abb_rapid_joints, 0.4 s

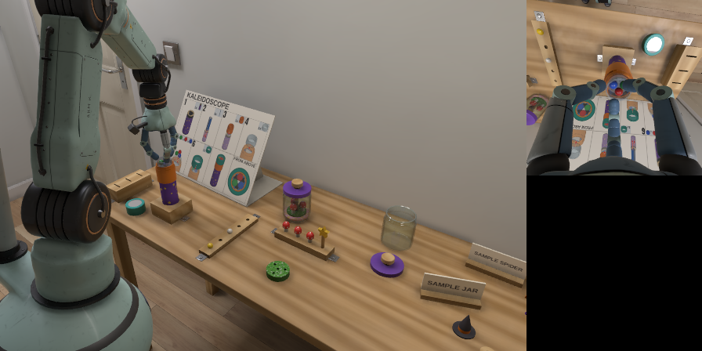R joints -29 7 116 -6 49 -33, 342 191 209, 0 0 -100, 41 91 0, 29, tips 0 -22 146, 20 11 147, -20 11 147. Torso joints 246. Base. Camera -307 -690 745, 68 54 -50, 61 -79 -2
MoveAbsJ [-29.0,7.4,115.8,-5.9,49.0,-33.4], vmax, fine, tool0;
g_MoveTo 29.2;
Set_thumb [0.0,-22.4,146.3];
Set_index [19.8,11.2,146.6];
Set_middle [-19.8,10.9,146.7];
Set_torso [246.4];
Set_base [0.0,0.0,0.0];

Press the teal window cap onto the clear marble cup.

MoveAbsJ [-35.0,7.8,115.3,-6.9,49.7,-29.1], vmax, fine, tool0;
g_MoveTo 76.2;
Set_thumb [0.0,-46.4,146.3];
Set_index [39.8,23.2,146.6];
Set_middle [-39.8,22.9,146.7];
Set_base [-0.2,0.1,0.0];
